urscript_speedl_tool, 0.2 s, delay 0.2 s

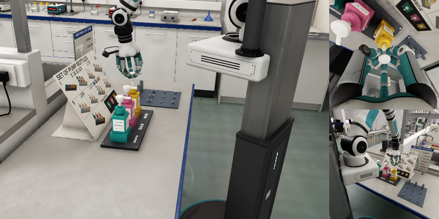R -130 423 1291, 15 98 9, 41 -14 90, 24, tips 0 -20 146, 20 -6 146, 12 17 146, -12 16 146, -19 -6 145. Base. Camera 633, 2 42 91, 100 -4 0

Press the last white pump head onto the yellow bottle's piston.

speedl(in_tool([0.000, 0.003, 0.022, 0.00, 0.00, 0.00]), a=5)
rq_move(240)
set_thumb([0.000, 0.000, 0.000])
set_index([0.000, 0.000, 0.000])
set_middle([0.000, 0.000, 0.000])
set_ring([0.000, 0.000, 0.000])
set_little([0.000, 0.000, 0.000])
set_base([0.000, 0.000, 0.00])
